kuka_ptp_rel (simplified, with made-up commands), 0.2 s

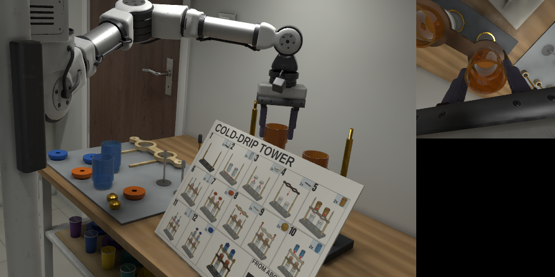R joints -23 108 95 88 71 86 -99, 757 -210 235, 0 0 -100, -58 82 0, 58. Torso joints 681. Base. Camera -218 -710 548, 77 56 -30, 60 -79 8

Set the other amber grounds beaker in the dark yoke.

PTP_REL {A1 0.03, A2 -0.50, A3 0.51, A4 0.25, A5 0.48, A6 -0.58, A7 -0.14}
GRIP(48.1)
